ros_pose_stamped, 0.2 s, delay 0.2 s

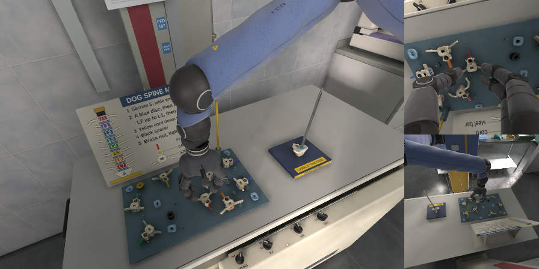R 595 67 71, 0 0 -100, 30 95 0, 38, tips 0 -31 177, 15 29 178, -15 29 178. Base. Camera 264 183 616, 69 -27 -67, -44 -89 -9
pose: {position: {x: 0.5950, y: 0.0671, z: 0.0713}, orientation: {x: -0.151, y: -0.988, z: 0.001, w: 0.002}}
gripper: {position: 0.0378}
thumb: {thumb_x: 0.0000, thumb_y: -0.0310, thumb_z: 0.1766}
index: {index_x: 0.0152, index_y: 0.0293, index_z: 0.1782}
middle: {middle_x: -0.0152, middle_y: 0.0293, middle_z: 0.1781}
base: {forward: 0.0000, left: 0.0000, turn_left: 0.000}

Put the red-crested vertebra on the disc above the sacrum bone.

pose: {position: {x: 0.5944, y: 0.0667, z: 0.0682}, orientation: {x: -0.171, y: -0.985, z: 0.000, w: 0.001}}
gripper: {position: 0.0381}
thumb: {thumb_x: 0.0000, thumb_y: -0.0308, thumb_z: 0.1762}
index: {index_x: 0.0152, index_y: 0.0297, index_z: 0.1777}
middle: {middle_x: -0.0152, middle_y: 0.0298, middle_z: 0.1776}
base: {forward: 0.0000, left: 0.0001, turn_left: 0.000}
